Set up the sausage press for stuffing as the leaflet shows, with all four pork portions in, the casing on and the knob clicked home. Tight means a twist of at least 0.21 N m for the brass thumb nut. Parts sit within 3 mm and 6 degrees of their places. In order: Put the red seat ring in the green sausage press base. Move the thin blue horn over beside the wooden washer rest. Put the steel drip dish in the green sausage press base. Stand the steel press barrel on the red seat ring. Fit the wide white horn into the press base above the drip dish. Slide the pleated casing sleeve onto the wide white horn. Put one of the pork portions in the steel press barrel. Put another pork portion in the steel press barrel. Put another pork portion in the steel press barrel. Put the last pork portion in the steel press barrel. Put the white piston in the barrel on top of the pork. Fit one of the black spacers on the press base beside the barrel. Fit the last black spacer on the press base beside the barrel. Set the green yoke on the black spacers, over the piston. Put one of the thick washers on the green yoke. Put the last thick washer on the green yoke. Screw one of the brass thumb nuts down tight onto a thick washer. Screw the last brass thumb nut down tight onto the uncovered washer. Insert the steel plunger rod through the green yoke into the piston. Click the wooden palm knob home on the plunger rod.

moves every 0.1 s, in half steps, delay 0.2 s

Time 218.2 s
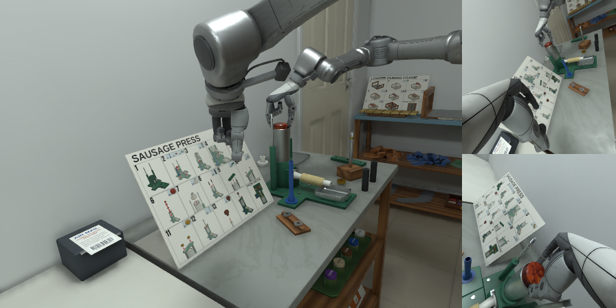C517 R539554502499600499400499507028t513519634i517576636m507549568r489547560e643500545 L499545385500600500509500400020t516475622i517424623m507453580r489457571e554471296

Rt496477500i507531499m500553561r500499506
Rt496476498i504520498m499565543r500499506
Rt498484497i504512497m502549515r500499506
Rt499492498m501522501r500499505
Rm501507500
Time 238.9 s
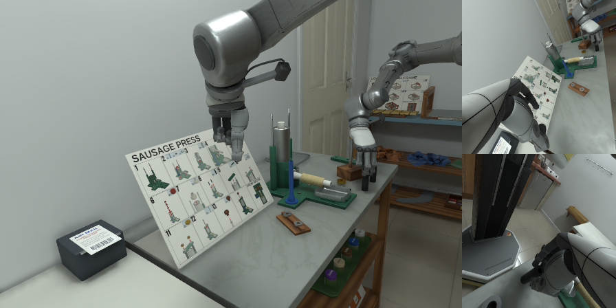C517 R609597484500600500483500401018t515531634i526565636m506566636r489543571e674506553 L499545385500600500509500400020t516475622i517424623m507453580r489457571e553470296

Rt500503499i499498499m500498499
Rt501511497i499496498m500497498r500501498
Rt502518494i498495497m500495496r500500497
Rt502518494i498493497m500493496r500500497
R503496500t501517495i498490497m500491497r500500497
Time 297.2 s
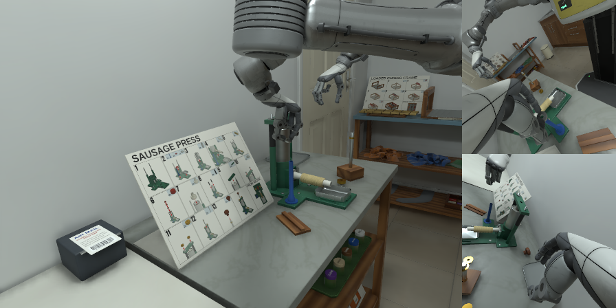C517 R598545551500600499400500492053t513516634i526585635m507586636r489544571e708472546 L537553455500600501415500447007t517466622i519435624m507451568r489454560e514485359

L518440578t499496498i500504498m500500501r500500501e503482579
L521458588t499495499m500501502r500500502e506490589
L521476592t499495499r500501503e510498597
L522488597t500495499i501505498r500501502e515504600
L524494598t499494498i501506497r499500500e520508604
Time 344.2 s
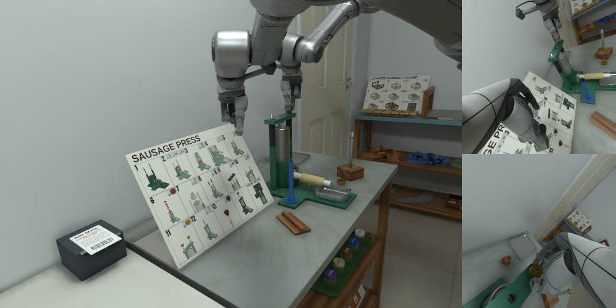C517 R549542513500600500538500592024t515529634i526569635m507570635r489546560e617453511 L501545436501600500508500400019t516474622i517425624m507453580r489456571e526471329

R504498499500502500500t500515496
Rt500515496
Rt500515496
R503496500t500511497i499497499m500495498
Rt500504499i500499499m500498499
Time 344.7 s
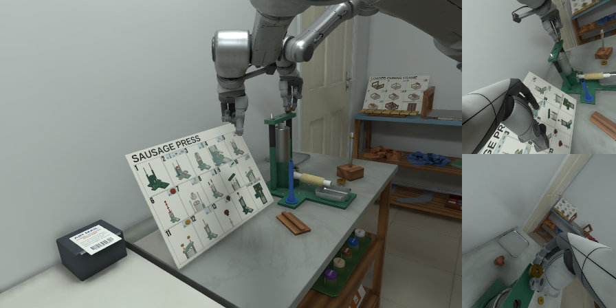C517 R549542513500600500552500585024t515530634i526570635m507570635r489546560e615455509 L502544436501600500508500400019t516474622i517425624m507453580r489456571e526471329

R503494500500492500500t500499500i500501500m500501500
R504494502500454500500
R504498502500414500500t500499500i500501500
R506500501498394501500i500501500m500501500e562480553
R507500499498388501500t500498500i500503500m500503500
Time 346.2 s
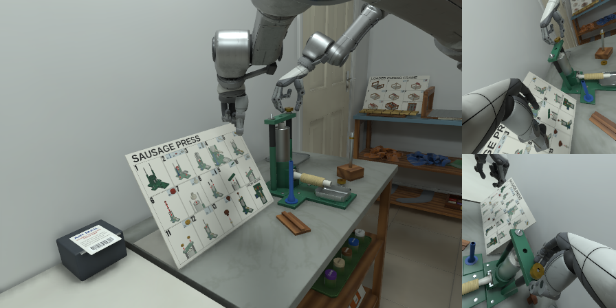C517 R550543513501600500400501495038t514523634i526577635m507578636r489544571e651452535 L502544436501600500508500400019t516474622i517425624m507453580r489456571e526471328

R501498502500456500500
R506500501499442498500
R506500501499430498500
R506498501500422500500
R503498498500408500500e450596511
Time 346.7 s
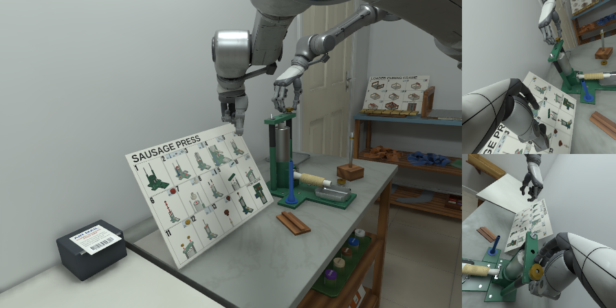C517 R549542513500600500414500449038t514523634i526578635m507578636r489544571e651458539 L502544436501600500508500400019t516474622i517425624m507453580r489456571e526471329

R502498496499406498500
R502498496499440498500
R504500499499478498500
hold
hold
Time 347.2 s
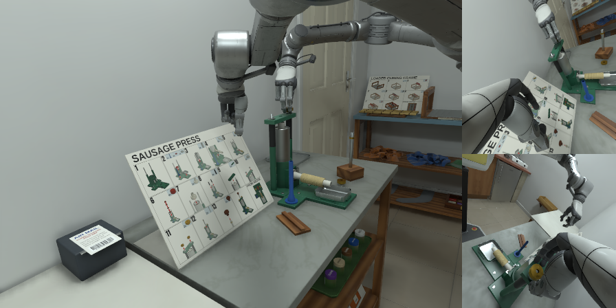C517 R549542513499600500464499407038t514523634i526578635m507578636r489544571e642480542 L501545436501600500508500400019t516474622i517425624m507453580r489456571e526471329

hold
Rm500499500
R502500499500502500500t501504500i500496500m500496500
R502500499500504500500t501505500i500495500m500494500
R503498500500506500500t501505500i500495500m500494500
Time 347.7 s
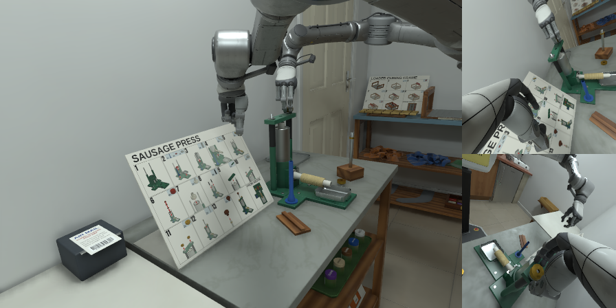C517 R549542513500600499464499407038t514523634i526577635m507578636r489544571e642481542 L501545436501600500508500400019t516474622i517425624m507453580r489456571e526471329

R504498502500506500500t501504500i500495500m500494500
R503498500500504500500t500499500i500495500m500494500
R503498500500504500500i500495500m500499500
R504498499500508500500t500503500i500499500m500498499
R506498501501516502500t501509499i499497499m500496498r500500499
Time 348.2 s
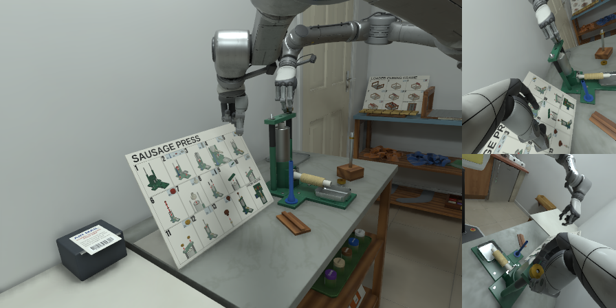C517 R549542513500600499460499408027t515527634i526570636m507570636r489544571e642480542 L502544436501600500508500400019t516474622i517425624m507453580r489456571e526471328

R504498502501532502500t501514497i499495498m500493497r500500497e521478504
R503498500500550500500t501510497i499495498
R503498500500568500500t500509497r500500497e533442497
R501498502501582502500t500511497i499495498m499492497r500500497
R503498500501576502500t501512497i499494498r500500497e512398463
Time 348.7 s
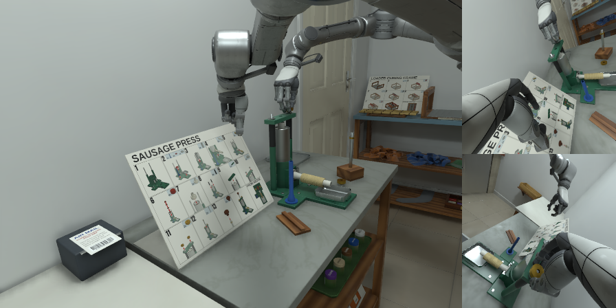C517 R549543513501600500434500425024t515530634i526569635m507570635r489544568e647475543 L502545436501600500508500400019t516474622i517425624m507453580r489456571e526471329

R503498500500562503500t501513497r500500497
R502498503501552502500t501513497r500501497e485414445
R504496502501548502500t501513497r500501497e491454469
R506498501500552500500t500512497i499495499m500493498r500501497e506508508
R506498501500566500500t500513497
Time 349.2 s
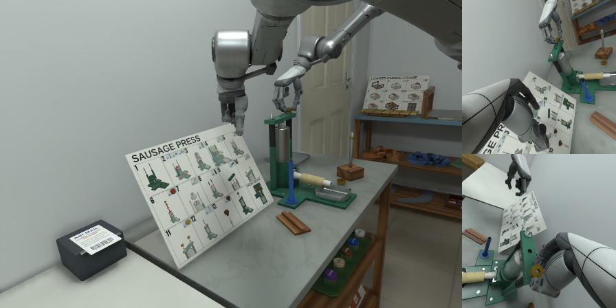C517 R549543513501600500403501476024t515529634i526569635m507570635r489545564e650450533 L501545436501600500508500400019t516474622i517425624m507453580r489456571e526471329

R504498502501580502500t500513497i499494499m500492497r500501498
R504498502501592502500t500512497
R503498500501602502500t500512497r500501499e443500473
R503498500501606502500t500512497
R503498500500606500500t500512497e415480437
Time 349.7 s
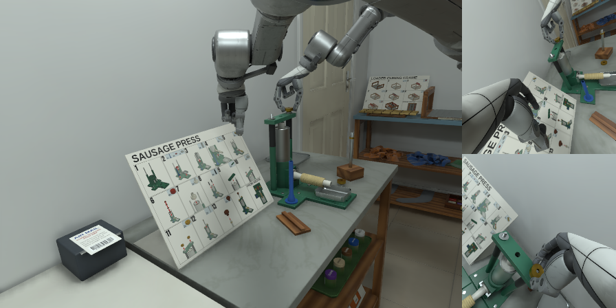C517 R549543513500600499411501546024t515530634i526569635m507570636r489546560e649454535 L502544436501600500508500400019t516474622i517425624m507453580r489456571e526471329

R504498502502606499500t500513497
R506498501503608498500t500513496
R504498499500608497500t500514496i499495498e415508430
R504498499500606497500t500514496
R504498499502590499500t500514496
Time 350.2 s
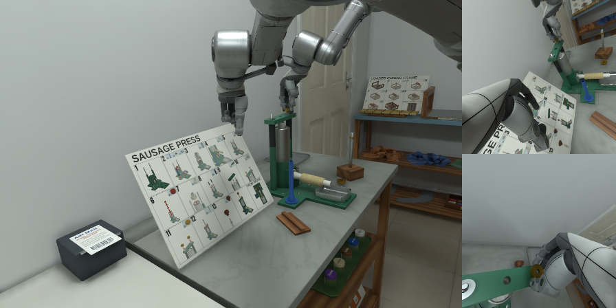C517 R549543513499600500491500600024t515529634i526568635m507570635r489546560e628451521 L501545436501600500508500400019t516474622i517425624m507453580r489456571e526471329

R504498499502570499500t500514497i499496499
R504498499500542497500t500514497
Rt500514497
R506498498500502500500t500511497i499497499m499494498
Rt499510497
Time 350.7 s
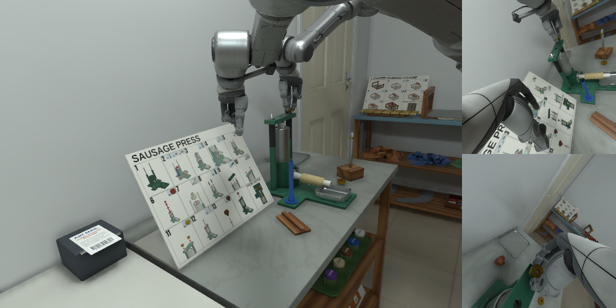C517 R549543513500600500552500585024t515529634i526568635m507570635r489546560e615455510 L501545436501600500508500400019t516474622i517425624m507453580r489456571e526471329

R504498499t500512497i499496499
Rt500512497
R504496499t500505499i500498500m500497499
R504494499500498500500t500499500i500501500m501500500
R504494499500466500500m500501500e513488507
R504496499500422500500t500499500
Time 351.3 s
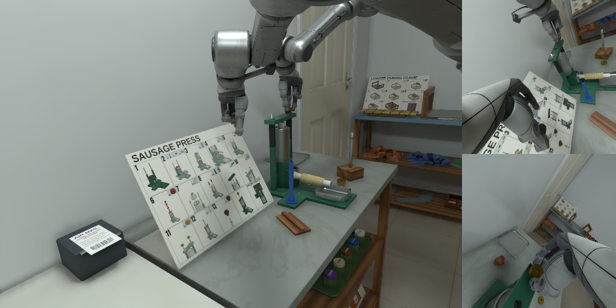C517 R549543513500600500553500585025t515529634i526569635m507570636r489546560e615455509 L501545436501600500508500400019t516474622i517425624m507453580r489456571e526471328

R506498501498396501500i500501500m500501500
R504500502498388501500t500498500i500502500m500502500e571486561
R503502500498386501500t499495500i500506500m500506500r500499502
R503500498498386501500i500506500m500506500r500498505
R503498498497386502500r500499506e588520573
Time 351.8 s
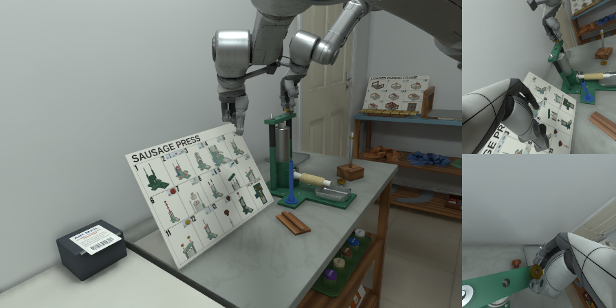C517 R549542513501600501477499597030t515526634i526572635m507572636r489546560e626451518 L502544436501600500508500400019t516474622i517425624m507453580r489456571e526471329

R504498499497388502500t500499500r500499506
R506498498497388502500t500501500r500499506e575520551
R506500498497388502500
R504498499497406502500r500499503e526488505
R503496500497432502500e497462477
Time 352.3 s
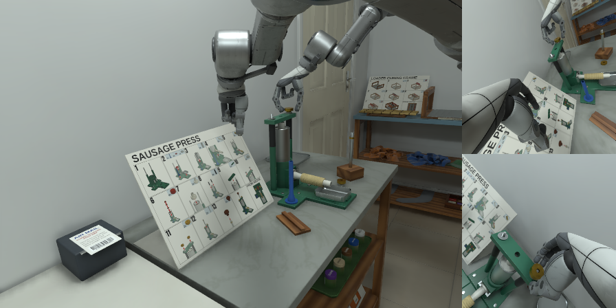C517 R549543513501600501405501530038t514523634i526577635m507578636r489544569e647454535 L502545436501600500508500400019t516474622i517425624m507453580r489456571e526471329

R503494500500450503500
R500494500500456503500e487488487
R500496500500454503500
R503500500500446500500
R506500501499434498500
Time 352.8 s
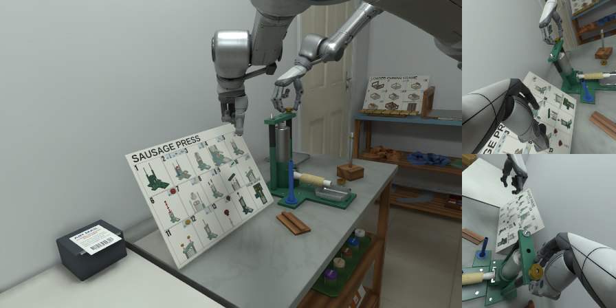C517 R549542513500600500404500473038t514524634i526577635m507578636r489543571e649448532 L501545435501600500508500400019t516474622i517425624m507453580r489456571e526471329

R506498501499426498500
R504498499499412498500e459604519
R503498498499400498500
R502498496497428500500
R503500498499470498500
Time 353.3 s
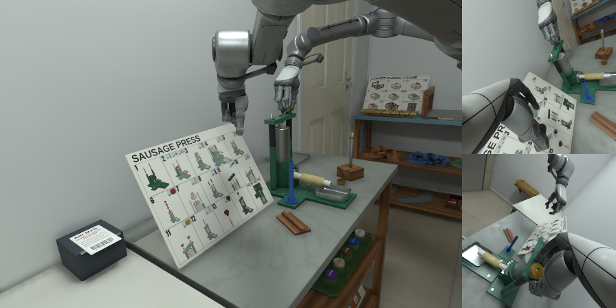C517 R549542513500600501444500417038t514524634i526577635m507578636r489543571e648473543 L502544436500600500508500400019t516474622i517425624m507453580r489456571e526471329

hold
hold
hold
hold
R501500502500502500500t500502500i500497500m500496499
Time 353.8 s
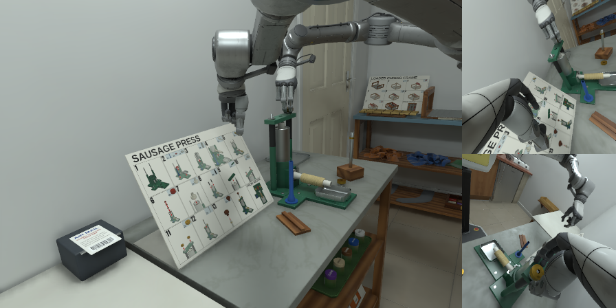C517 R549542513500600500464500407038t514524634i526577635m507578636r489543571e641481542 L502544436500600500508500400019t516474622i517425624m507453580r489456571e526471328

R503498500500504500500t501505500i500495500m500494499
R506498501500504500500
R506498501500504500500t501504500i500495500m500495500
R503498500500506500500t501504500i500495500m500496500
R502498499500506500500t500499500i500495500m500501500
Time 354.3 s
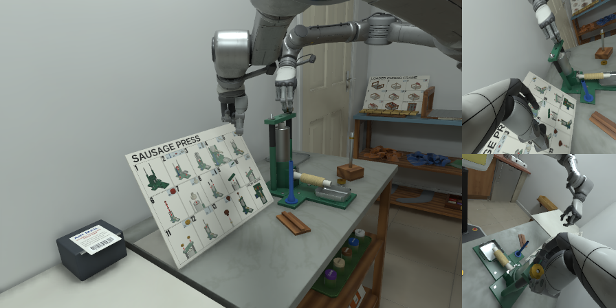C517 R549543513500600500462500408029t515528634i526573635m507572635r489543571e642481542 L502545436501600500508500400019t516474622i517425624m507453580r489456571e526471328

R503498500501508502500t499500500i500499500m500499500e502492499
R503498500501514502500t500506499i499498499m500497499e510486500
R503498500498532501500t501511498i499496499m500494499r500500497
R503498500498550501500t500507499i499497499m500496499
R504498502500568500500t500508498i499497499r500500497e536442497
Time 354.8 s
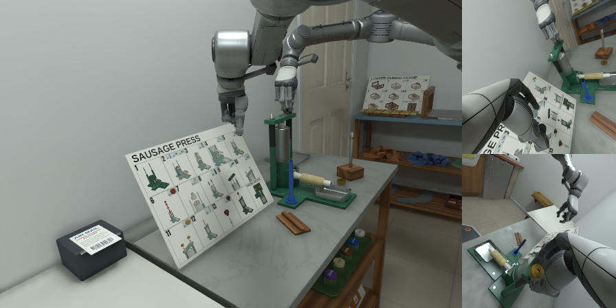C517 R549543513500600500452500412026t515528634i526570635m507571635r489543571e644478542 L501545436501600500508500400019t516474622i517425624m507453580r489456571e526471328

R504500502503582500500t500508498i499496499m499496498r500500497
R503500500501576502500t500510498i499494499m499495498r500500497
R502498499500560503500t500510497i499493498m499494497r500500497e496404452
R503498500501552502500t501512497m500493498r500501497e483410445
R506498501501548502500t500511497i499495498m500495498r500501497e489448466
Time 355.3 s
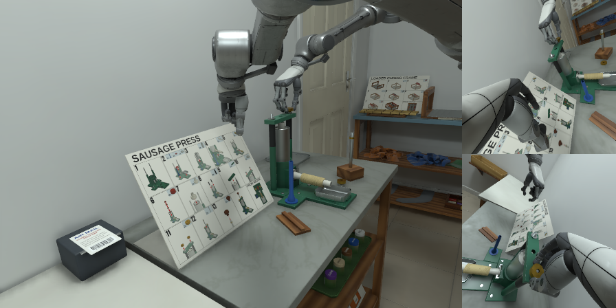C517 R549543513500600500409500458024t515529634i526569635m507570635r489543566e651460539 L502544435501600500508500400019t516474622i517425624m507453580r489456571e526471328

R507500499500552500500t500509498i499496499m500496499r500501497e505506506
R506500501500566500500t500511497m500495498
R504498502500582503500t500511497i499494498m500493497r500501498
R504498502500594503500t500512497i499493498m500492497e470522498
R501498502501602502500t500511497r500502499
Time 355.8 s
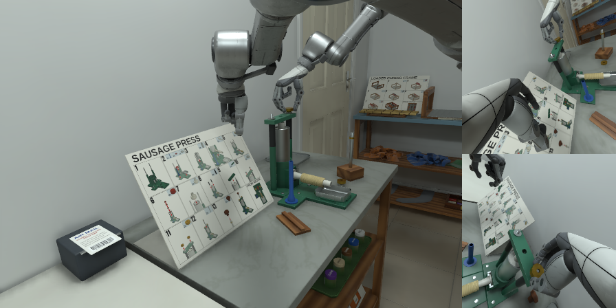C517 R549543513501600500401501511024t515531634i526570635m507571635r489544562e651452535 L502545436501600500508500400019t516474622i517425624m507453580r489456571e526471329

R503498500502606499500t500511497e423486451
R503498500502606499500t500512497
R504498502502606499500t500512497e410488431
R504498502502608499500t500512497
R504498502502608499500t500513497
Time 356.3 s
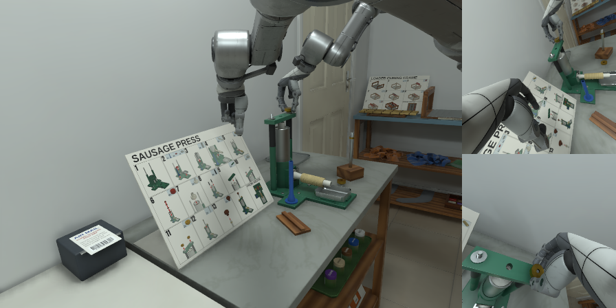C517 R549543513499600499452500588024t515530634i526569635m507570635r489546560e637452528 L501545436501600500508500400019t516474622i517425624m507453580r489456571e526471329

R506498501500606497500t500513497i499495499m500494498e420516433
R504498499500592497500t500514497
R504498499500570497500t500514496i499496499
R504498499500542497500t500514496m499494498
Rt500513496
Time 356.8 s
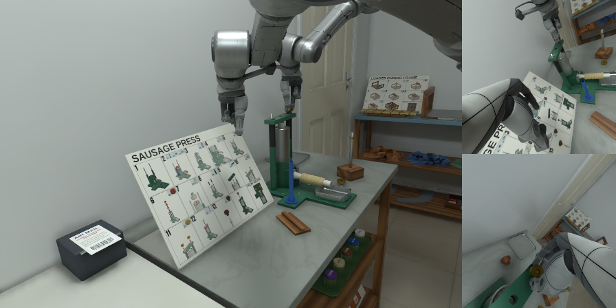C517 R549543513499600500541500591024t515529634i526568635m507570635r489546560e618453511 L501545436501600500508500400019t516474622i517425624m507453580r489456571e526471329

Rt499510498i499497499m499495499
R504498499500500500500t499510498
Rt499510498
R504498499t500505499i500498500m500498499
R506496501500498500500t500500499i500499500m500500499
R506496501500466500500t500499500i500501500
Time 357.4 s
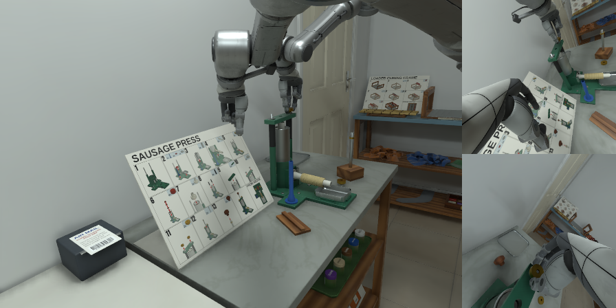C517 R549543513500600500552500585024t515530634i526569635m506570636r489546560e615455509 L502545436501600500508500400019t516474622i517425624m507453580r489456571e526471329

R506498501500422500500m500501500
R506498501500396500500t500499500i500502500e558478548
R504500499498388501500i500502500m500503501
R504500499498388501500t499496500i500506500m500506500r500499502
R504500499498388501500i500506500r500498505e585510573
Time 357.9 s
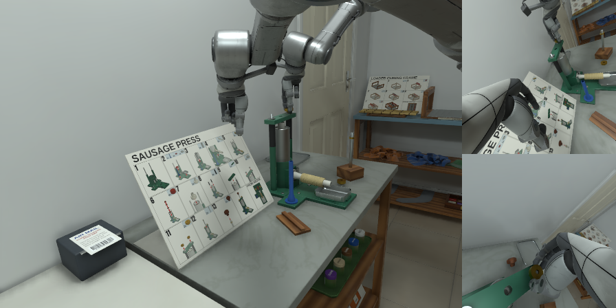C517 R549542513501600501497499600028t515527634i526571635m506571635r489546560e622451515 L502544436501600500508500400019t516474622i517425624m507453580r489456571e526471329

R503500498497388502500r500499506
R503498498497386502500t500499500r500499506e585524566
R504498499497386502500r500499506
R507498499498388501500t500501500e555506528
R506498501497406502500
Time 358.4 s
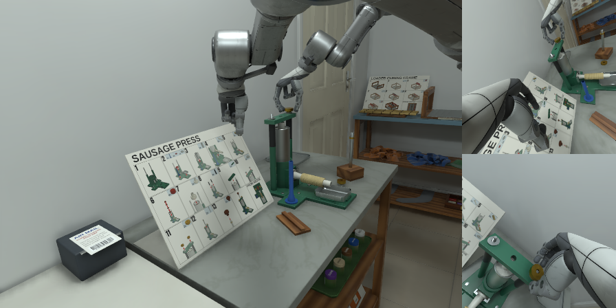C517 R549543513501600501413501549038t514523634i526577636m506577635r489545567e644453532 L502544436501600500508500400019t516474622i517425624m507453580r489456571e526471329

R502496499497434502500e498464478
R502494499497450502500r500500501
R500494500500456503500e485484484
R500496500500456503500
R504500499500448500500
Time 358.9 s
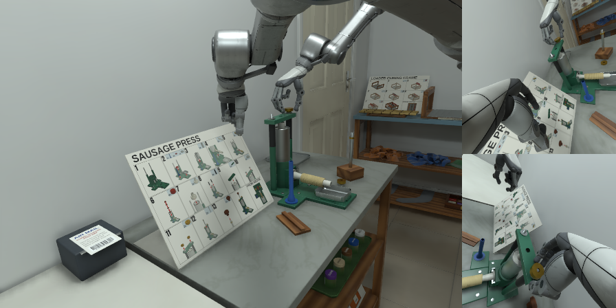C517 R549543513500600500402500481037t514524634i526577636m506577635r489544571e649447531 L501545436501600500508500400019t516474622i517425624m507453580r489456571e526471329

R507500502500436500500
R507498502499428498500
R503498498499414498500e462608522
R502498496499400498500
R502498496497424500500e437562488
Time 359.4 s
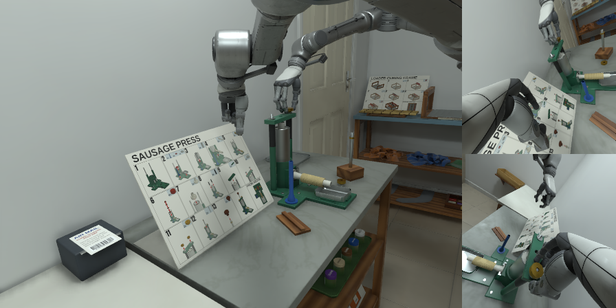C517 R549543513500600500428500431037t514524634i526577636m506577635r489544572e651468542 L502544436500600500508500400019t516474622i517425624m507453580r489456571e526471329

R503500498499466498500
hold
hold
hold
R501500502500500500500
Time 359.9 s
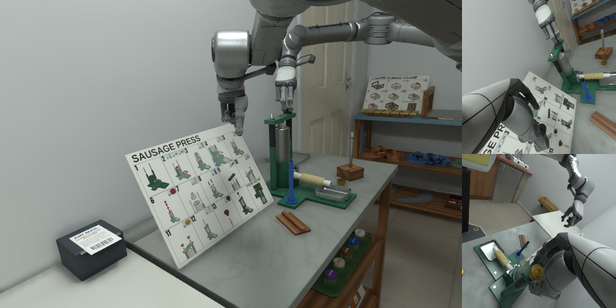C517 R549543513500600500464500407037t514524634i526577636m506577635r489544572e642480542 L502545436501600500508500400019t516474622i517425624m507453580r489456571e526471328

Rt500502500i500497500m500498500
R503498500500502500500t501505500i500495500m500495500
R506498501500504500500i500495500
R506498501500506500500t501504500i500494500m500495500
R503498500500506500500t501504500i500494500m500495500
